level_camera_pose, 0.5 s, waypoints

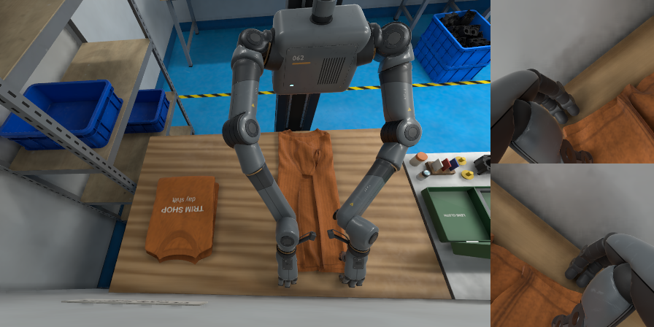R 90 937 54, -1 100 7, -1 7 -100, 47, tips 16 15 123, 26 78 125, 6 78 124, -15 79 121. L 290 935 55, 0 100 7, 3 -7 100, 47, tips 17 -15 123, 26 -78 124, 6 -78 125, -15 -79 121. Base. Camera 957, -7 87 48, 100 8 0
R522734263499600507499507400047t500500500i500500500m500500500r500500500 L572734264500600507503493600047t500500500i500500500m500500500r500500500 B500500500

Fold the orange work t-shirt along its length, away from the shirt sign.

R523736263500600506498506400047 L572736264499600506503494600047t500501500r500499500
